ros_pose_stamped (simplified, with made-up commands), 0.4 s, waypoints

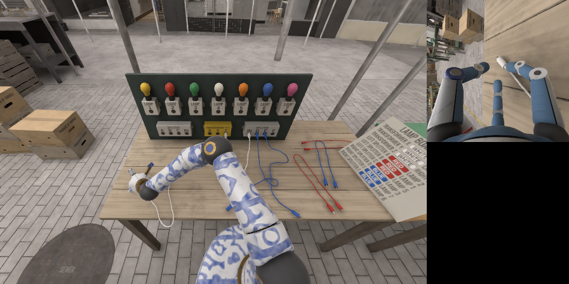R 466 548 50, 56 60 -57, -40 -40 -82, 35, tips 0 -26 146, 22 13 146, -22 13 146. Base. Head 0 46. Camera 21 152 774, 70 0 -72, 0 -100 0
pose: {position: {x: 0.4661, y: 0.5483, z: 0.0499}, orientation: {x: -0.821, y: 0.333, z: -0.167, w: 0.433}}
gripper: {position: 0.0355}
thumb: {thumb_x: 0.0000, thumb_y: -0.0261, thumb_z: 0.1465}
index: {index_x: 0.0221, index_y: 0.0126, index_z: 0.1464}
middle: {middle_x: -0.0223, middle_y: 0.0128, middle_z: 0.1463}
base: {forward: 0.0000, left: 0.0000, turn_left: 0.000}
head: {pan: 0.001, tilt: 0.799}

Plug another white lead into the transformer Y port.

pose: {position: {x: 0.4890, y: 0.5689, z: 0.0348}, orientation: {x: -0.826, y: 0.319, z: -0.159, w: 0.437}}
thumb: {thumb_x: 0.0000, thumb_y: -0.0259, thumb_z: 0.1464}
index: {index_x: 0.0218, index_y: 0.0129, index_z: 0.1463}
middle: {middle_x: -0.0221, middle_y: 0.0133, middle_z: 0.1463}
